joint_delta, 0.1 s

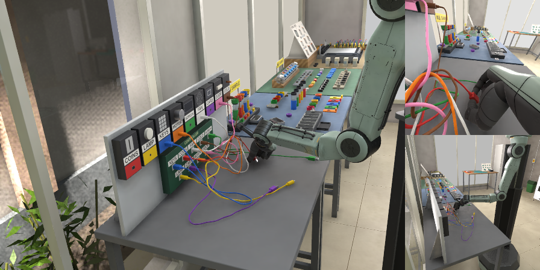R joints 65 6 84 -38 -61 102, 231 -555 860, 28 -41 -87, -83 -56 0, 2, tips 22 39 128, 24 69 131, 8 53 79, -14 50 71. Torso joints 778. Base. Camera 825 767 1550, -26 -89 -36, -95 31 -8

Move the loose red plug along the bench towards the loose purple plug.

R500499501500499499498t500509496i502490495m500500498r500501497
